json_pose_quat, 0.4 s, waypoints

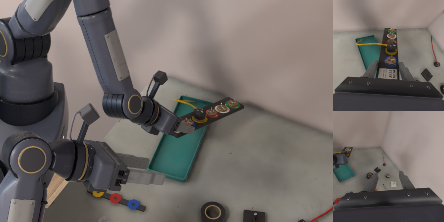R 463 -160 365, 80 36 -48, 57 -70 42, 59. L 471 148 153, 51 47 -72, 78 -61 15, 59. Base. Camera 593 -661 1079, -13 67 -73, 98 19 0
{"right": {"position": [0.463, -0.160, 0.365], "rotation": [0.020, 0.769, 0.386, 0.509], "gripper": 0.059}, "left": {"position": [0.471, 0.148, 0.153], "rotation": [0.096, -0.821, -0.431, -0.363], "gripper": 0.059}, "base": [0.000, 0.000, 0.000]}

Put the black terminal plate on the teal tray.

{"right": {"position": [0.463, -0.159, 0.365], "rotation": [0.020, 0.769, 0.387, 0.509]}, "left": {"position": [0.457, 0.145, 0.090], "rotation": [0.242, -0.716, -0.572, -0.320], "gripper": 0.050}}
